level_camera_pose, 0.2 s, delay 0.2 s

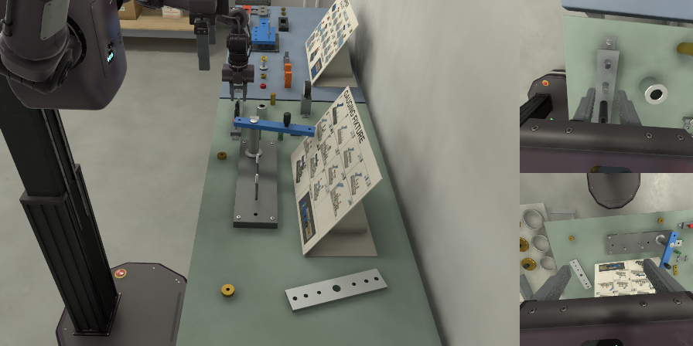R -95 384 844, 0 100 0, 1 0 100, 110. L -57 824 1420, 0 100 0, 100 0 -2, 32. Base. Camera 1754, 2 64 77, 100 -3 0
R476596461500600500501500600110 L486706605500600500600500498032 B500500500

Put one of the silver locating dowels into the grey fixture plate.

L486707605500600499600500498024
